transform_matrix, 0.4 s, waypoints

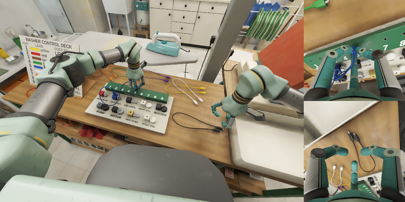R 427 -281 911, 0 0 -100, -37 93 0, 34, tips 0 -25 132, 22 12 133, -21 12 132. L 617 164 884, 1 3 -100, 0 -100 -3, 7, tips 0 12 146, 11 -6 145, -8 -6 146. Base. Camera 99 8 1407, 62 7 -78, 12 -99 0
right matrix: -0.928 -0.372 0.003 0.427 -0.372 0.928 -0.002 -0.281 -0.002 -0.003 -1.000 0.911; gripper: 0.034; thumb: 0.000 -0.025 0.132; index: 0.022 0.012 0.133; middle: -0.021 0.012 0.132
left matrix: 1.000 0.000 0.015 0.617 0.000 -1.000 0.028 0.164 0.015 -0.028 -1.000 0.884; gripper: 0.007; thumb: 0.000 0.012 0.146; index: 0.011 -0.006 0.145; middle: -0.008 -0.006 0.146
base: 0.000 0.000 0.000

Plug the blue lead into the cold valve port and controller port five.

right matrix: -0.928 -0.373 0.002 0.425 -0.372 0.928 0.004 -0.265 -0.003 0.003 -1.000 0.895; gripper: 0.028; thumb: 0.000 -0.025 0.133; index: 0.020 0.011 0.133; middle: -0.020 0.011 0.132
left matrix: 1.000 0.000 0.008 0.617 0.000 -1.000 0.029 0.164 0.008 -0.029 -1.000 0.877; gripper: 0.008; thumb: 0.000 0.013 0.146; index: 0.012 -0.007 0.145; middle: -0.009 -0.007 0.146
base: -0.001 0.000 0.000
